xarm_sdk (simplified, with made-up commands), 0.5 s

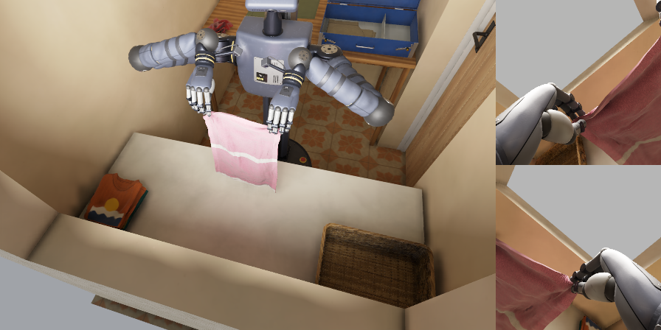R 494 -111 446, 42 6 -91, 90 13 42, 0, tips 13 45 125, 24 56 127, 4 47 125, -13 47 122, -28 49 109. L 493 108 417, 42 -6 -91, -90 12 -42, 2, tips 15 -43 122, 21 -60 125, 3 -60 126, -13 -54 122, -28 -56 109. Base. Camera 1093 234 1110, -53 -20 -82, -27 96 -6
right.set_servo_cartesian([494.3, -111.0, 446.4, 155.1, 0.0, 98.1])
right.set_gripper_position(0)
right.move_thumb(13.4, 44.8, 124.9)
right.move_index(23.7, 56.0, 127.3)
right.move_middle(4.3, 46.8, 124.9)
right.move_ring(-12.6, 47.2, 121.6)
right.move_little(-27.9, 49.1, 109.2)
left.set_servo_cartesian([492.5, 108.4, 417.0, -155.0, 0.0, -97.6])
left.set_gripper_position(21)
left.move_thumb(15.1, -42.6, 122.2)
left.move_index(21.0, -60.1, 125.0)
left.move_middle(3.5, -59.7, 125.8)
left.move_ring(-12.7, -53.7, 121.8)
left.move_little(-27.9, -55.9, 109.5)
base.move(0.0, 0.0, 0.0)

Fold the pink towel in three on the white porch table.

right.set_servo_cartesian([494.3, -111.3, 446.7, 155.1, 0.0, 98.1])
right.move_thumb(19.4, 81.3, 106.3)
right.move_index(18.5, 30.2, 115.8)
right.move_middle(5.0, 37.4, 119.6)
left.set_servo_cartesian([492.4, 108.4, 417.1, -154.9, 0.0, -97.6])
left.set_gripper_position(0)
left.move_thumb(16.7, -52.3, 118.5)
left.move_index(20.4, -50.9, 121.9)
left.move_middle(4.1, -55.1, 123.2)
left.move_ring(-12.7, -53.6, 121.8)
left.move_little(-27.9, -55.8, 109.5)
